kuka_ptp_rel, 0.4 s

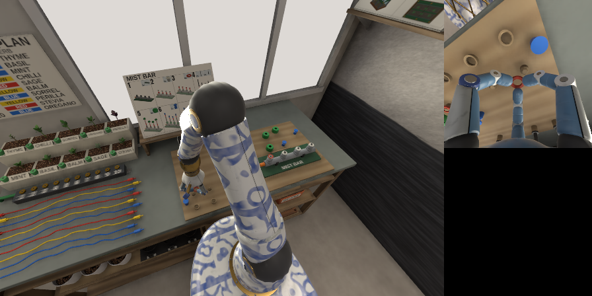R joints -15 28 2 127 -2 24 -12, 409 108 803, 1 1 -100, 86 51 1, 19, tips 0 -19 132, 15 8 133, -15 8 133. Torso joints 493. Base. Camera 14 125 1515, 62 -22 -75, -34 -94 0

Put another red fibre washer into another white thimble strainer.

PTP_REL {A1 14.34, A2 -4.92, A3 1.51, A4 2.90, A5 -2.01, A6 1.03, A7 -16.36}
GRIP(3.9)
